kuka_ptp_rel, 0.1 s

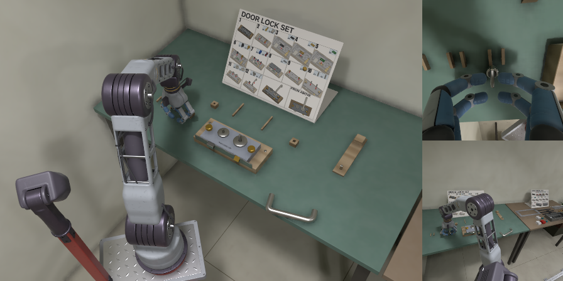R joints 17 15 111 0 54 123, 772 -137 28, 0 0 -100, -77 -64 0, 16, tips 18 -16 131, 18 16 131, -18 16 131, -18 -16 131. Torso joints 186. Base. Camera -295 -185 1143, 64 -3 -77, -17 -98 -10

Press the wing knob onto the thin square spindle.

GRIP(10.8)
SET_thumb({thumb_x 0.0, thumb_y 3.0, thumb_z 0.0})
SET_index({index_x 0.0, index_y -2.6, index_z -0.1})
SET_middle({middle_x 0.0, middle_y -2.6, middle_z -0.1})
SET_ring({ring_x 0.0, ring_y 2.6, ring_z 0.0})
